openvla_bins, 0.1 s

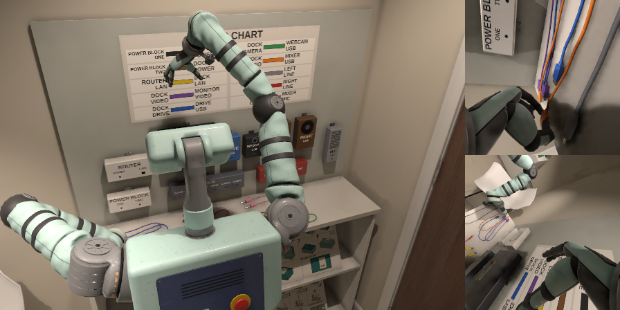R -150 -236 1085, 13 50 86, -98 18 4, 81, tips 13 -10 103, 18 89 104, 3 90 105. L -501 364 1216, -56 77 30, 33 54 -77, 5, tips 14 -27 91, 15 -51 91, 6 -38 53. Base. Camera 921, 1 -88 -48

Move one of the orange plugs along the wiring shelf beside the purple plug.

128 128 128 128 128 128 255 128 128 128 128 128 128 128 128 128 127 130 129 128 128 128 0 127 130 130 127 126 130 128 128 127 128 128 128
